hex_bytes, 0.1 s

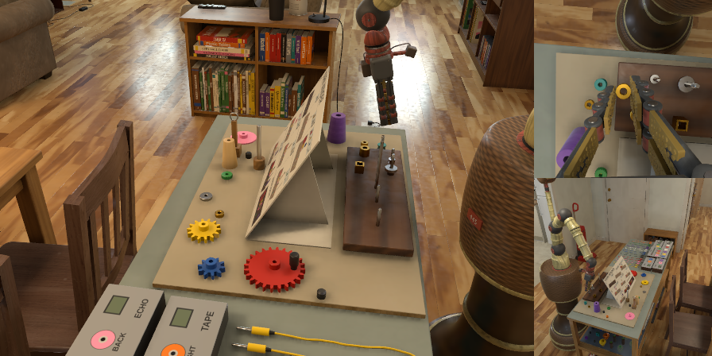R 329 602 1272, 25 97 0, -4 1 -100, 20. Base. Camera 751, 0 53 85, 100 0 0

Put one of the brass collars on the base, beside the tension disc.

7CB9207458318087B1E5F800800800
